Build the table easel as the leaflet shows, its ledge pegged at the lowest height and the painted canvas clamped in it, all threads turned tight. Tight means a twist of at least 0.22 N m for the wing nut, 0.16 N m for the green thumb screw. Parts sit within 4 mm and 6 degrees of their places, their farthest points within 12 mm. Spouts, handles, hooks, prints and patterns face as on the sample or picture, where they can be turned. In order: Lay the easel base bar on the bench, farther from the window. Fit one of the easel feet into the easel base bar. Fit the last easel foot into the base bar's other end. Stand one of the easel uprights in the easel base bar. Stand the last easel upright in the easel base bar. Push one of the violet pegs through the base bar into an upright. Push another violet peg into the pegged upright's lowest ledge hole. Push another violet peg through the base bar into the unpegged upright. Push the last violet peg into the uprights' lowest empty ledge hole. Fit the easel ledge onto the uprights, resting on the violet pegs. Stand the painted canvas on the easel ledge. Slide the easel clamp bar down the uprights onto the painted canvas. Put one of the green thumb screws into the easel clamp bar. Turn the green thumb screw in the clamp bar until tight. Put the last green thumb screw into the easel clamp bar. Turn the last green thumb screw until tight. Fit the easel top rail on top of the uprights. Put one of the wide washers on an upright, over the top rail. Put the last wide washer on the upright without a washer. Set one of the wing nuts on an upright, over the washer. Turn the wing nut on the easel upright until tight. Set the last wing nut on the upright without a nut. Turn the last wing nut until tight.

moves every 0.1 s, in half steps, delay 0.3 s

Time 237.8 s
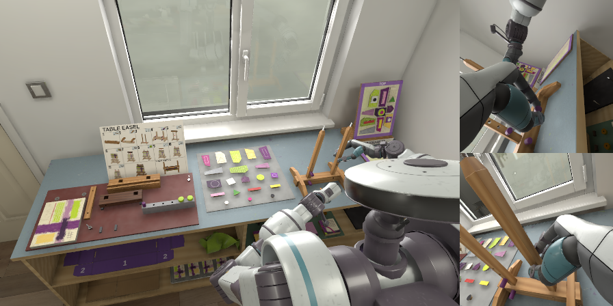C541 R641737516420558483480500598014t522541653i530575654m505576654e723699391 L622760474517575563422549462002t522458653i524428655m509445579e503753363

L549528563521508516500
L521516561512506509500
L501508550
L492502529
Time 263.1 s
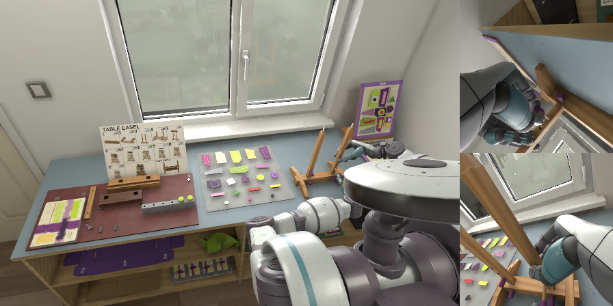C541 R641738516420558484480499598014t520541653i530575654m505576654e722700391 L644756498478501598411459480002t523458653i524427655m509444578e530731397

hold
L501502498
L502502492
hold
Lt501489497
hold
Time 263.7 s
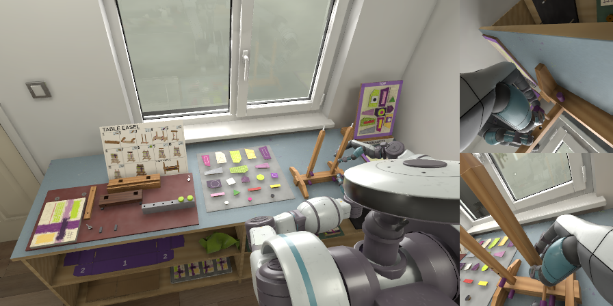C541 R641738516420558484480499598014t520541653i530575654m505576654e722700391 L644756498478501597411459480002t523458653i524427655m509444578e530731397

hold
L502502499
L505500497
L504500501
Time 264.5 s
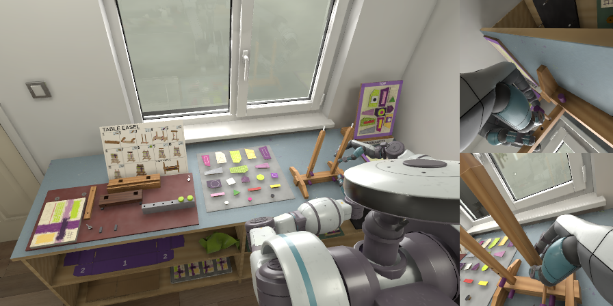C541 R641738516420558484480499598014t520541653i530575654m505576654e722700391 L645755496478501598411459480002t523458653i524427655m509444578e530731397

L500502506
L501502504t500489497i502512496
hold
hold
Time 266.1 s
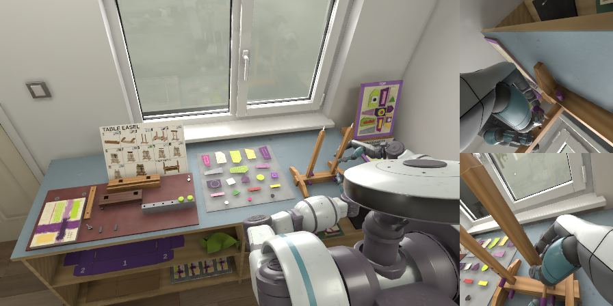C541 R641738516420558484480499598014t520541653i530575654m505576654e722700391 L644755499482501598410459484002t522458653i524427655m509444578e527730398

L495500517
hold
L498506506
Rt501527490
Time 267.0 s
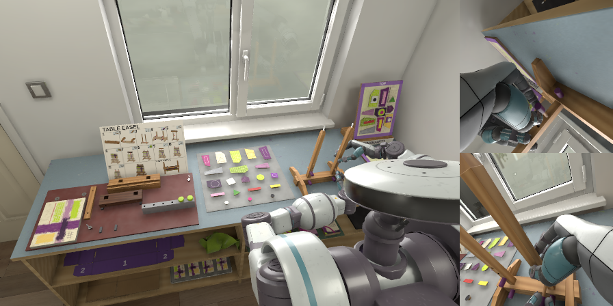C541 R641738516420558484480499598014t520541653i530575654m505576654e722700391 L643755502484500599410459486000t519455652i525430653m509445579e526728400

L481512524
L481508526499498502500
L487506524t509488496i503522490m500500499
L490506520
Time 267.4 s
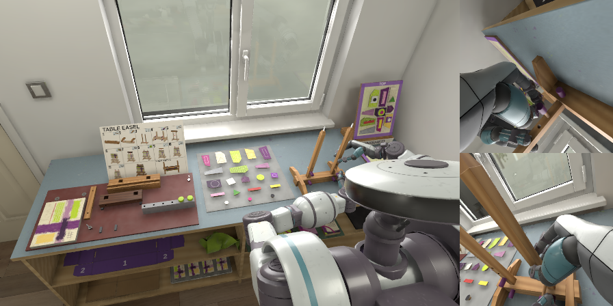C541 R641738516420558484480499598014t521541653i530575654m505576654e722700391 L644755504485501599410460486000t518440647i532435653m509444579e527727401

L489508520i504522490
L489508520t510487495i504523490
L487508517
L489508511499498502500t510486495i503523489
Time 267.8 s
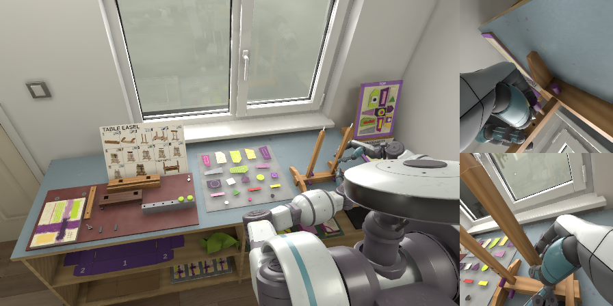C541 R641738516420558484480499598014t521541653i530575654m505576654e722700391 L642755508484501599410459486000t513441647i525435653m509444579e527726402

Li503523489
hold
Lt510485494
hold
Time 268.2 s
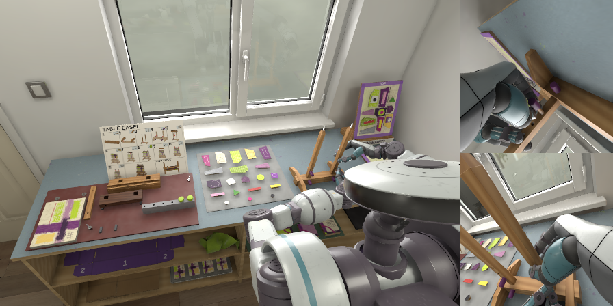C541 R641738516420558484480499598014t521541653i530575654m505576654e722700391 L642755509484501599410459486000t514441647i526436653m509444578e528726402

L486508513
L487508519
L486508523
Rm502487495 L483508524i503523489
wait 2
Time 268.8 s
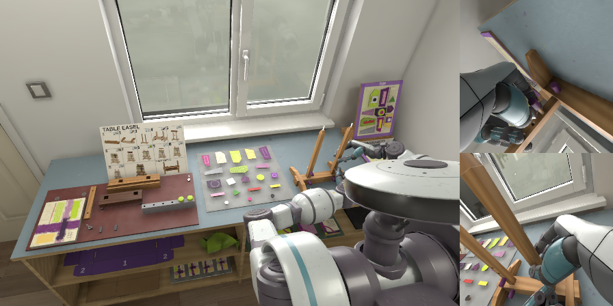C541 R641738516420558484480499598014t521542653i530576654m505576654e722700391 L643755509484501599410459486000t514441648i527437653m509444578e528726402

hold
hold
L493504511
L498502508500500500500t510492498i503516493m500500502
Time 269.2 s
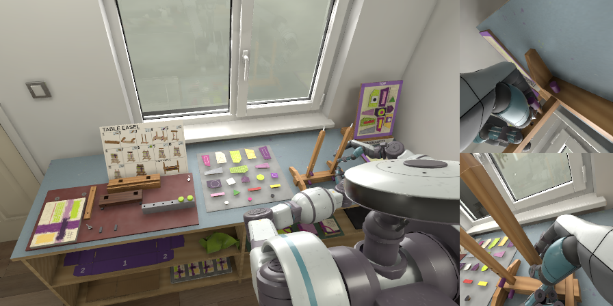C541 R641738516420558484480499598014t521542653i530576654m507577655e722700391 L642755510484501599410459486000t513441648i525436653m509444578e528725403

L498502506t508507503i500501499m500501509
R503514497 Lt506520505i498487502m500500509
Lt506525505i498483501m500501511
Lt508529506
Lt509527505m500500503
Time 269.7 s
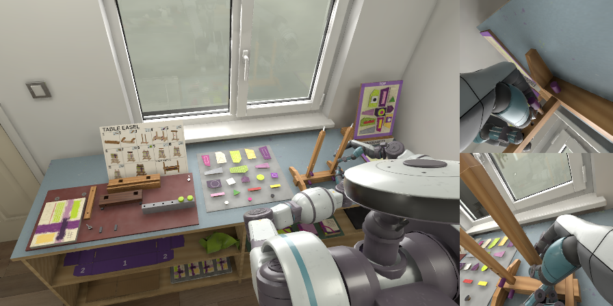C541 R641738516420558484480499598014t521542653i530576654m507577655e722700391 L642755510484501599410459486000t513442648i525435653m509445583e528725402

Lt508524504m499500502
Lt507521503i499499501
L494502509t502509501
L504498486t497493499
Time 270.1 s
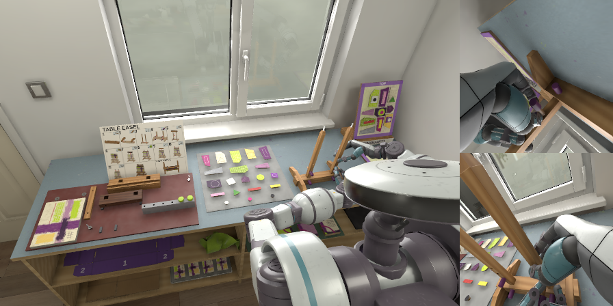C541 R641738516420558484480499598014t521542653i530576654m507577655e722700391 L643755509484501599410459486006t520459651i524420654m509446591e529726402

L508492471t496489499
L509488465t497490499e492502498
L508490469
L507494483
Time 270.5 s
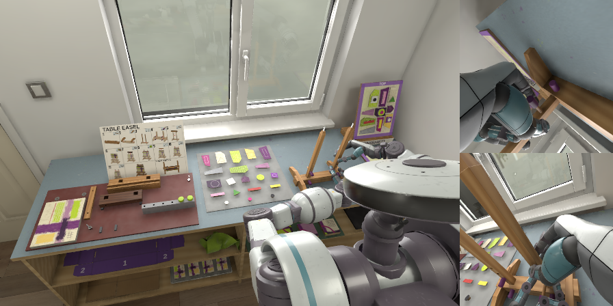C541 R641739516420558484480499598014t521542653i530575654m507577655e722700391 L642755510484501599410459486023t525475654i523418655m508446593e528726402

L504500493
hold
hold
L503504497500498500500t499500500i501504499
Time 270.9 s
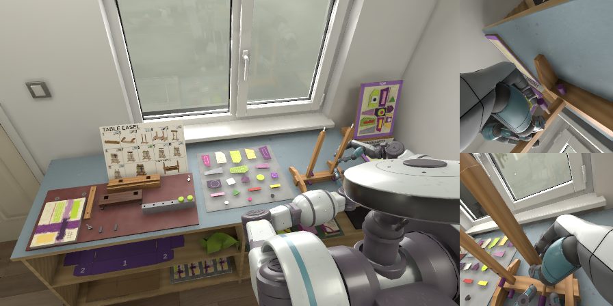C541 R641739516420558484480499598014t521542653i530575654m507577655e722700391 L643753504484501599410459486014t522466653i523418655m508446593e526726402

L503506488502496501500t500497500i501507499
L504510485502496501500t500497500i501506500
L505510483502496501500t500496500
L505510481500494500500t500496500i500504500
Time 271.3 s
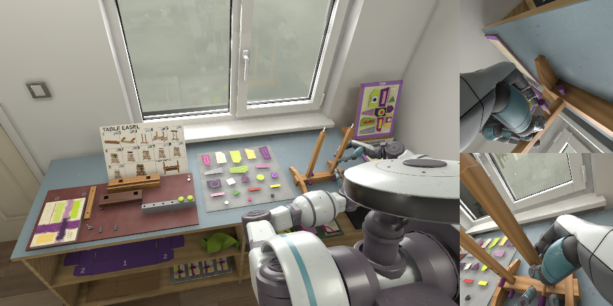C541 R641739516420558484480499598014t521542653i530575654m507577655e722700391 L643753503483501599410459485013t521466653i523420655m508446593e527727401

L505512481499494502500i500505500
L505510483501496502500t500496500i501505500
L504510485502496501500t500496500i501505500
L504510485502496501500t500496500i501505500
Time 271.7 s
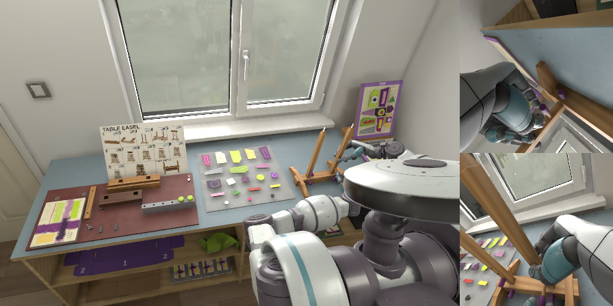C541 R641739516420558484480499598014t521542653i530575654m507577655e722700391 L644755498479500598411458481004t522461653i524427655m508446593e529730398

L503510488502496501500t499496500i500505500
L500506500t499496500i500504500
L499504512t499496500
L497500520t500496500
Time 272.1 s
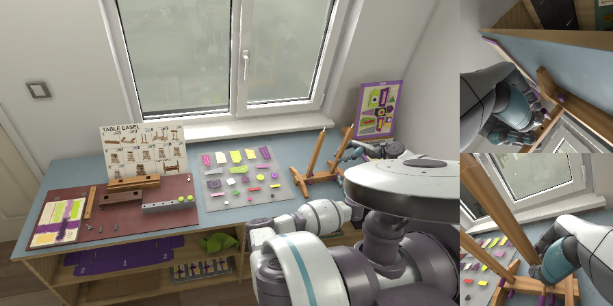C541 R641739516420558484480499598014t521542653i530575654m507577655e722700391 L644756495477499597412458479000t522457653i525432655m508446593e530732396

L497500520t500496500
L494500521t500495500
L493500527t502490497i502511497m500500499e501486513
L489500532t502481493i503519493m501500496
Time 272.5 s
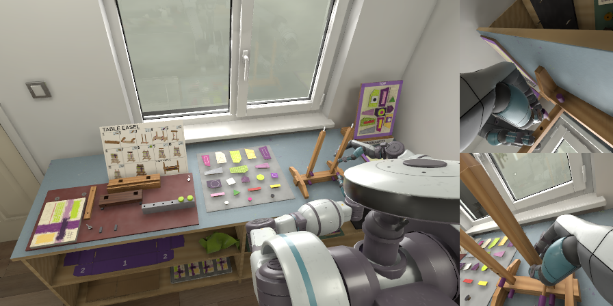C541 R641739516420558484480499598014t521542653i530576654m507577655e722700391 L644756497477498597412458478000t521453653i525435655m508446593e531732396

R503516497t501525490i499480493m500486493 L488502536t504473489i505527488
L492504529t505470487i506529486m500500496
R503518497 L490504528t503489497i502509497m500500496
R505518497 L490504530t505470487i506530485m500500496
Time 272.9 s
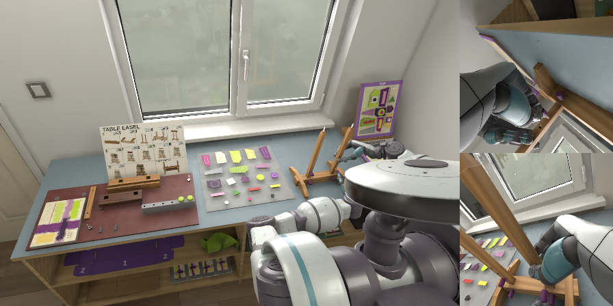C541 R641739516420558484480499598014t521542653i530576654m507577655e722700391 L644756500477498597412458478000t520451653i525438654m509446589e531730398

L490504528t503486495i502512495m500500496
L490504530t502492498i500505498
R505520497 L490502528t505470487i506530485m500499497
L492504523i506528486m500499497
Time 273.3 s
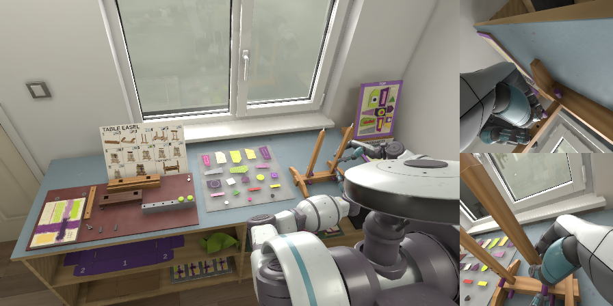C541 R641739516420558484480499598014t522542652i529576654m507577654e722701391 L643756503477498597412459478000t520451653i525438654m509446585e531729399

Rt503527490i500480493m499489496 Li506531485m500499497
Lm500499497
hold
Lt503494499i500502500m500501502
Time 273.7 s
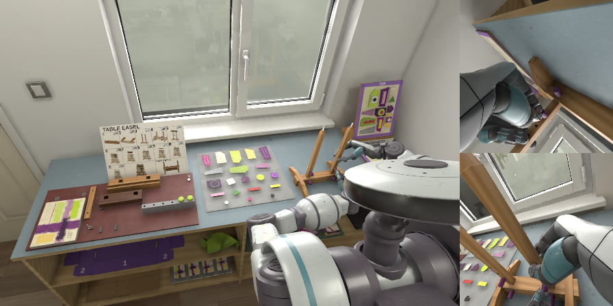C541 R641739516420558484480499598014t522543652i529577655m507578654e722701391 L643756505477498597412459478000t519451653i526439654m509445581e532729399

Lm500501505
L491502516t504494499i500501500m500501507
L495498503t504496499i500498500m500501506
L499494487t503498500i499497501m500501506
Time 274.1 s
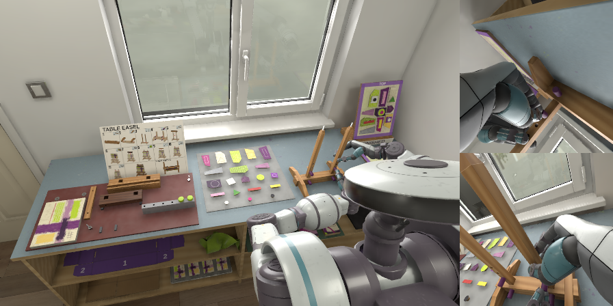C541 R641739516420558484480498598014t523544652i530577655m506578655e722701391 L643756505477498597412459478000t518452653i526439654m509445582e532729399

L505490474t506468486i506532484m500500502
L509488467m500500497
L508494477t505473489i505526488
Lt504488496i501510496m500500496e499498504
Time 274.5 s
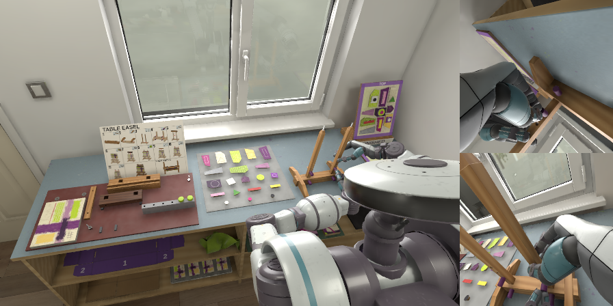C541 R641739516420558484480499598014t524543652i530577655m506578655e722701391 L642755503476498597412458478000t519451653i525435655m509446589e531729399

Lt504489497
Lt506478492i504521491
Lt507470487i506529486m500499497
Lt506474489i505525488m500500496
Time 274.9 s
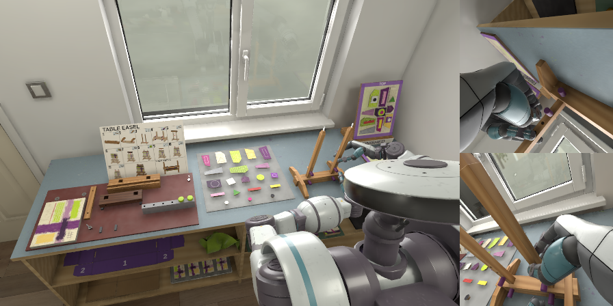C541 R642739516420558484480499598014t524543652i530577655m506578655e722701391 L643753499476498597412458478000t518450653i525437655m509446585e530730398

Lt505483493i504516493
Lt504490496i502509497m500500497
Lt503498498i500502499m500499497
R502514499 L503494497t501501499i496499500
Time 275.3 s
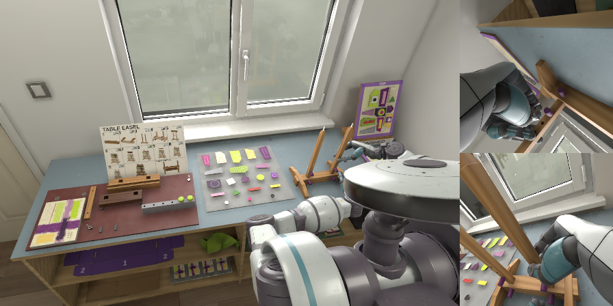C541 R642739516420558484480499598014t524543652i530577655m506578655e722701391 L643753499476498597412458478000t518448652i527437655m509446581e530730399

R502510499t500525490i500480493 L504480486m500500501
R502508499t500512496i500490497m500494498 L505470481498500499500t502499499m500500504
Rt501500500i499500500m500499500 L506468479m500501505
Rt500499500i499501500m500501500 L506476485m500500505
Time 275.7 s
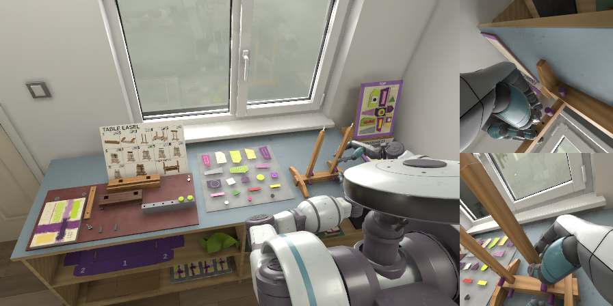C541 R642739516420558484479499598014t524543652i530577655m506578655e722701391 L644751497477498597412458478000t519451652i527436655m509445578e529730399

L502490494
R501504498t499500500i500501500m500501500 L500498500m500500502
Rt499499500i500501500m500501500
Rt499494500i500505500m500505500
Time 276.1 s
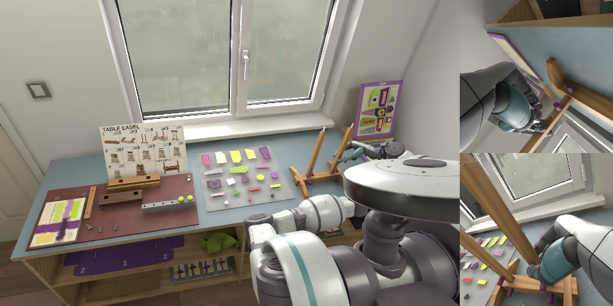C541 R642740516420558484480500598018t525541653i530579655m506580655e722701391 L645746494477499597412458479000t519451651i527436655m509445584e529729399

Rt498490500i500508499m500509499 L500502500
Rt498490500i500510499m500509499
Rt498493500i500505499m500504499
Ri500501500m500499500 Lt502498500
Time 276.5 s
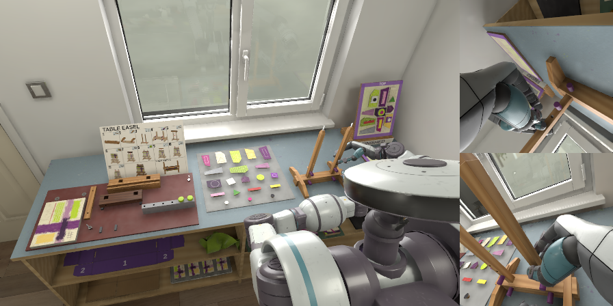C541 R642740516420558483480500598028t524536653i530584655m506585655e722701391 L645746494477499597412458478000t519451651i527436655m509445585e529729399

Ri500498500
hold
L501500498
hold
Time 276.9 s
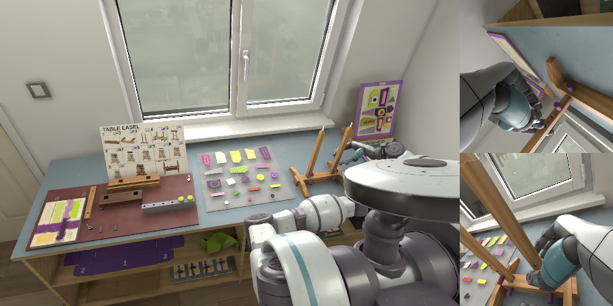C541 R642740516420558483480500598038t522529653i530588654m506588654e722701391 L645746494476499597412458478000t519451652i527436655m509445585e529729399

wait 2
Lt501500501i499497501m500500502
Lt501512503i500486503m499501517
Lt499536504i501460503m498485547
Lt501551501i505442498m499449563
Lt501551497i507451497m501434550
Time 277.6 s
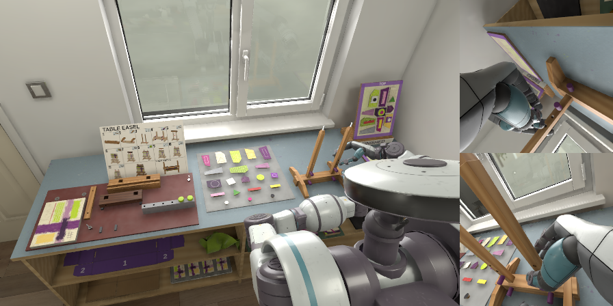C541 R642740516420558483480500598038t522529653i530587654m506587654e722701391 L645746494477499597412458478000t519452652i526433656m509446586e529729399

Lm502445522
Li504486496m502472503
Lm501484500
hold
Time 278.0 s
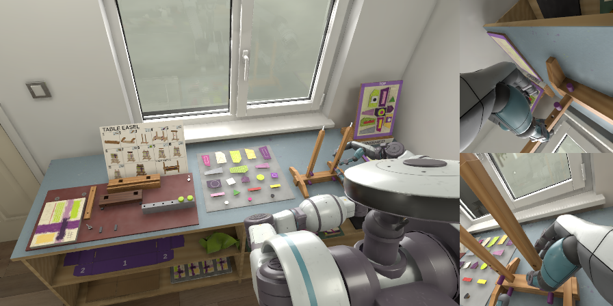C541 R642740516420558483480500598038t522529653i530587654m506587654e722701391 L645746494476499597412458478099t520505654i532379656m508393654e529729399

Lt501500500i500497499
hold
hold
R511484505500498500500 L479500494499496498500t500493502i500501500m500501500e484500500
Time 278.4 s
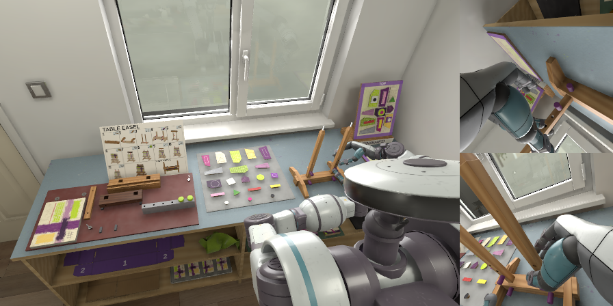C541 R642740516420558483480500598038t522529653i530587654m506587654e722701391 L645746494476499597412458478119t521514651i534373655m509372655e529729399

R526468513 L456498488496492493500t500489502i500505500m500504500e462498502
R542448520502496501500 L426496482493488486500t500487501i500507500m500508500e438506492
R550442522502494499500 L406494479493486481500t500488500i500507499m500510500e424518475
R558442522505494489500 L388494478493482480500t500491500m500511500e415524463
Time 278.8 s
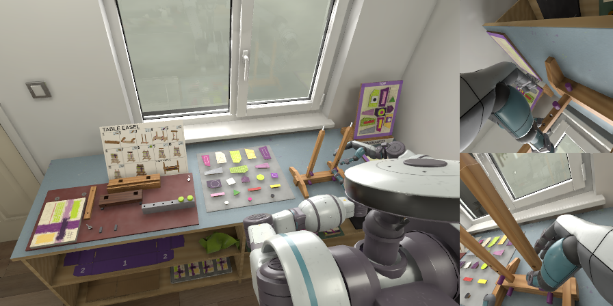C541 R643738516420558483479500598038t522529653i530587654m506587654e722700391 L642746493475500597412459477118t521511652i533375655m509371655e528729399

R556454515508492477500 L381490479493482480500t500496500i500505499m500511500e413524460
R545470510512488470500 L379490482491480479500t500497500m500505500e414522456
R531482506515486467500 L377488486491480479500i500504500m500505500e417518455
R525488507516486465500 L376488490492480477500i500499500m500501500e419512456
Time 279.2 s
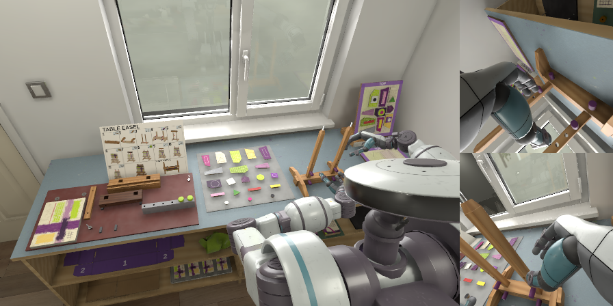C541 R656726521426564481474498597038t522529653i530587654m506587654e724693395 L619745488465511593409471469091t522496653i533385655m509385655e508733393

R527490507516486465500 L376488492493480480500t500494500i500501500m500503500e419508456
R528494505516486465500 L375488494493478480500t500499500m500501500e423504455
R528496505516486465500 L377486496493478480500t500499500i501500500e425498455
R530500504516486465500 L376486498491480479500t500503500i500502500m500501500
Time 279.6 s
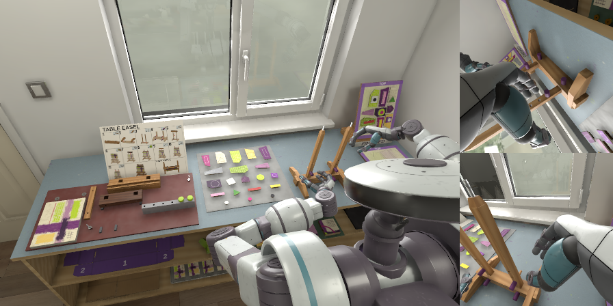C541 R663724522445582483464495593038t522529653i530587654m506587654e725687397 L593743486455523586411483459086t521494653i533387655m509388655e490735384

R532500504516484465500 L378488500491480479500i500502500
R536504505516484465500 L377486504491480479500
R539504508516486465500 L377486504491480479500e430482459
R541506509515486467500 L374486506493480480500e430476461
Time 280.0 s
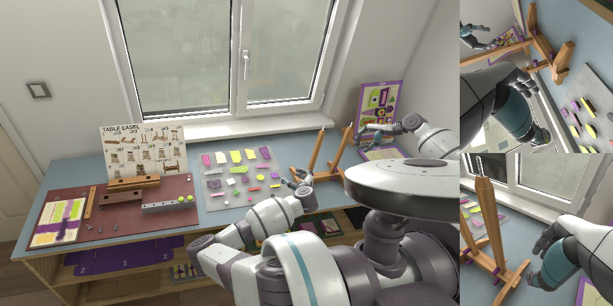C541 R669724523466593488455495589038t522529653i530587654m506587654e726683398 L570741485449534579415492449084t521493653i534388655m509389655e478735377

R541504509515486469500 L376486506493480480500e434474462
R533504507511488476500 L376488508491480479500e438474461
R526502505507492483500 L376486508491480479500e440472461
R514502502505496491500 L375486510491480479500e442470462
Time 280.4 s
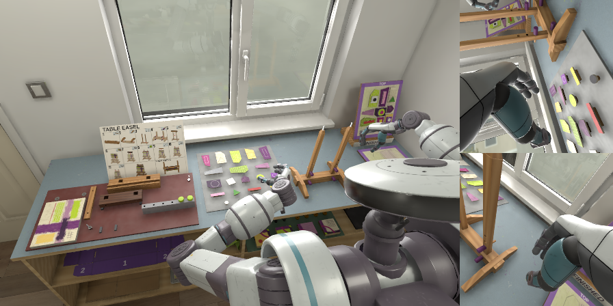C541 R680725526493600497444498583038t522529653i530587654m506587654e727679398 L541739485445549568423503436084t521494653i533389655m509390655e460730365

L375488510491480479500e443466464
L375486512491480479500
L375488512491480479500
L374490514493480480500
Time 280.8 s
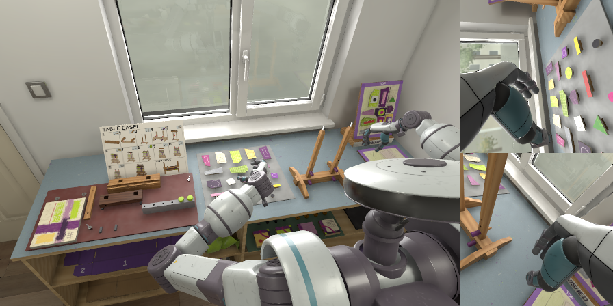C541 R683726526501600501441500580038t522529653i530587654m506587654e727678398 L518737486445560558432509427084t521494653i533389655m509390655e451726359

L374490514493480480500
L374490514491480479500e459460475
L374490514491480479500e462456479
L372492513491480479500
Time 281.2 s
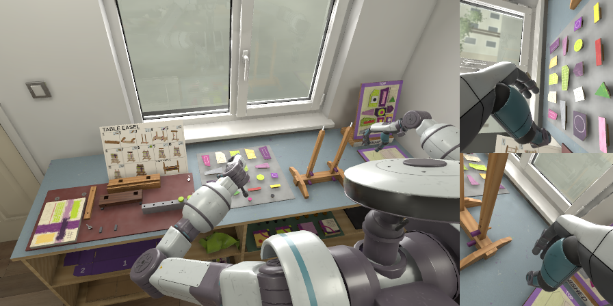C541 R683726526501600501441500580038t522529653i530587654m506587654e728678398 L492735488447571546445513417084t521494653i533389655m509390655e440718352

L374496514491480479500
L374496516491480479500
L372496515493480480500
L372496515493480480500
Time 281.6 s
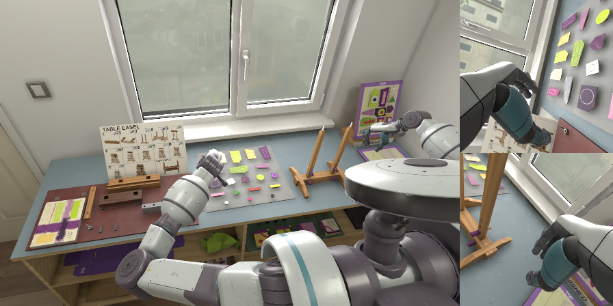C541 R683726526501600501441500580038t522529653i530587654m506587654e728678398 L463734491455583533462515409084t521494653i533389655m509390655e431708346

L372502513491478479500
L372502515491478479500
L374506514493478480500
L372510513494478478500e496478522
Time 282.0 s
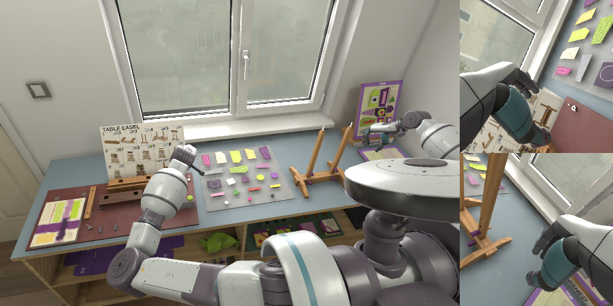C541 R683726526501600501441500580038t522529653i530587654m506587654e728678398 L440734493463590523475514404084t521494653i533389655m509390655e428704346

L373514512494478478500
L373518510493478480500
L376526508491478479500
L377536504491478479500
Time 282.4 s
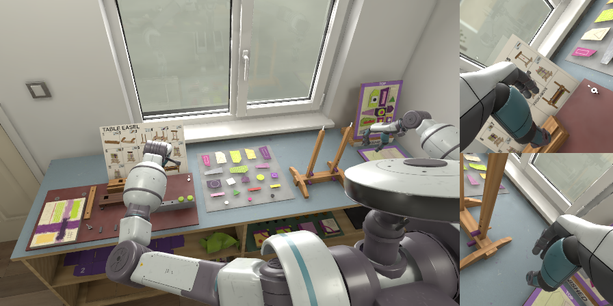C541 R683726526501600501441500580038t522529653i530587654m506587654e728678398 L414736496476596512493511401084t521494653i533389655m509390655e427700349

L382546500493478480500
L400562494494480482500
L423570492495484486500
L458568495498490493500
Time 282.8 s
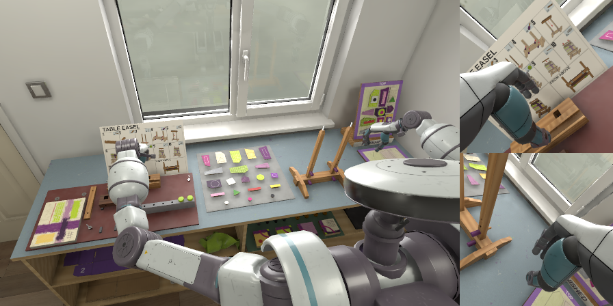C541 R683726526501600501441500580038t522529653i530587654m506587654e728678398 L389742497491600504510505401084t521494653i533389655m509390655e430696360

L484552498
L498530499
hold
hold
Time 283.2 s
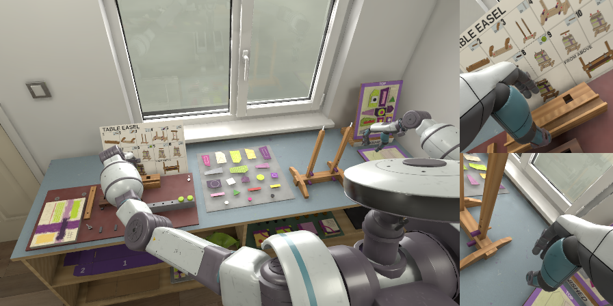C541 R683726526501600501441500580038t522529653i530587654m506587654e728678398 L376756495501600501519501402084t521494653i533389655m509390655e436693373

hold
L500518500
L502532499
L502540499498500499500
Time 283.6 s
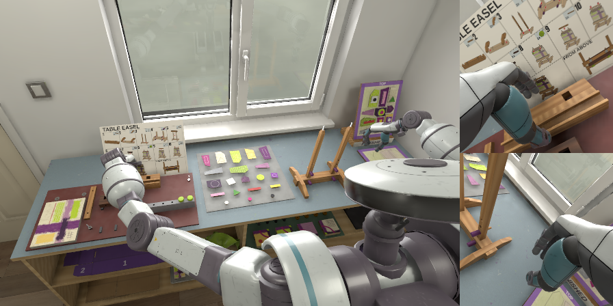C541 R683726526501600501441500580038t522529653i530587654m506587654e728678398 L376758495500600501520501402084t521494653i533389655m509390655e437694373

L500536500
L502532501
L500526500
L500518500m500498500
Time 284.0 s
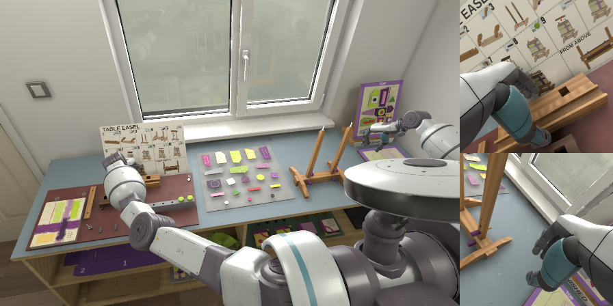C541 R683726526501600501441500580038t522529653i530587654m506587654e728678398 L376764495500600500520500402084t521494653i533389655m509390655e438695374

hold
hold
Lt500498500i500501500m500501500
Lt500495500i500504500m500505500
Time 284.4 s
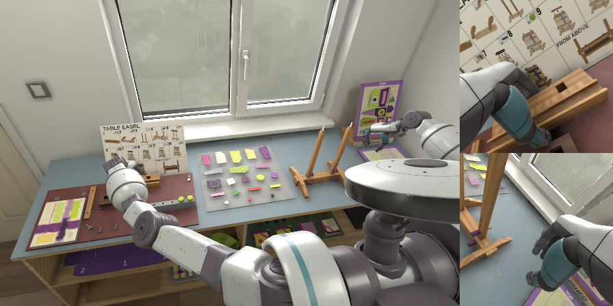C541 R683726526501600501441500580038t522529653i530587654m506587654e728678398 L376768495500600501520501402084t521494653i533389655m509391655e440696376

hold
Lt500495500i500504500m500505500
Lt500496500i500504500m500505500
Lt500501500i500504500m500505500
Li500504500m501500500
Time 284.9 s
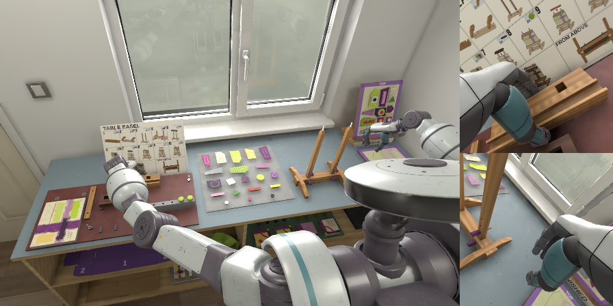C541 R683726526501600501441500580038t522529653i530587654m506587654e728678398 L376768495500600500520500402077t522491653i533392655m509394655e440696376

Lt500494500i500502500m500502499
Lt501479499i500507500m500508499
Lt502466496i499513499m499515497
Lt502463494i499516498m499518496
Lt502463493i499518498m499519496
